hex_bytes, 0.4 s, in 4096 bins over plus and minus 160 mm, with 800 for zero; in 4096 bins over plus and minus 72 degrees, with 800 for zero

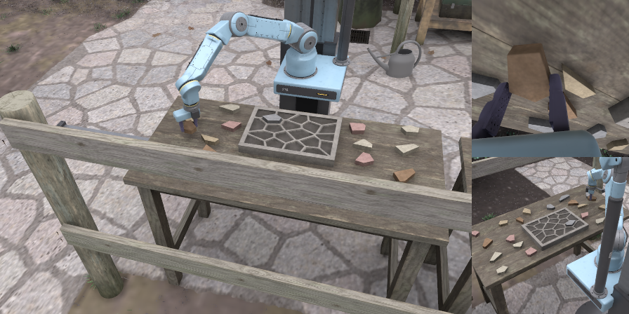R -240 1114 1379, 0 100 0, 89 0 46, 50. Base. Camera 1184, -4 69 72, 100 6 0

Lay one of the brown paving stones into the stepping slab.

46BB5D755800806C546E4800800800
